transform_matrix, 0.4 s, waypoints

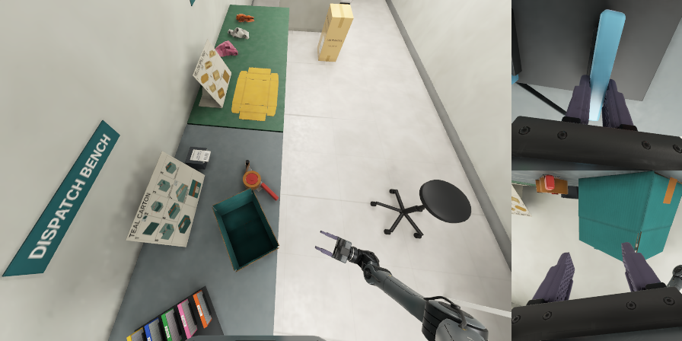R 279 -305 130, 41 91 -7, -89 38 -25, 64. L -185 208 71, 0 0 -100, 49 -87 0, 20. Base. Head 0 64. Camera 222 0 1004, 44 0 -90, 0 -100 0
right matrix: 0.204 -0.888 0.412 0.279 -0.164 0.384 0.909 -0.305 -0.965 -0.253 -0.067 0.130; gripper: 0.064
left matrix: 0.872 0.490 -0.003 -0.185 0.490 -0.872 -0.001 0.208 -0.004 -0.001 -1.000 0.071; gripper: 0.020
base: 0.000 0.000 0.000
head: -0.001 1.120

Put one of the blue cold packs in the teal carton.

right matrix: 0.198 -0.888 0.414 0.279 -0.164 0.386 0.908 -0.305 -0.966 -0.248 -0.069 0.130
left matrix: 0.872 0.490 -0.005 -0.185 0.490 -0.872 -0.003 0.208 -0.006 0.000 -1.000 0.077; gripper: 0.017
head: -0.005 1.120
